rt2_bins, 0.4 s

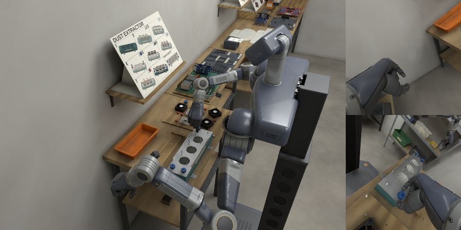R 366 -128 66, 0 0 -100, -21 98 0, 18, tips 14 24 124, 15 70 125, 6 44 74, -10 40 66, -21 39 59. L 418 465 153, -1 0 -100, -100 1 1, 11, tips 15 -29 125, 15 -65 126, 7 -44 74, -10 -40 66, -21 -39 60. Base. Camera -69 1030 1064, 36 -72 -59, -90 -45 -1

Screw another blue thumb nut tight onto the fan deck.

0 129 128 128 128 128 128 217 129 131 128 128 124 128 128 128 128 128 128 128 128 128 128 128 128 128 128 128 128 228 128 128 128 128 128 128 128 128 128 128 128 128 128 128 128 128 128 128
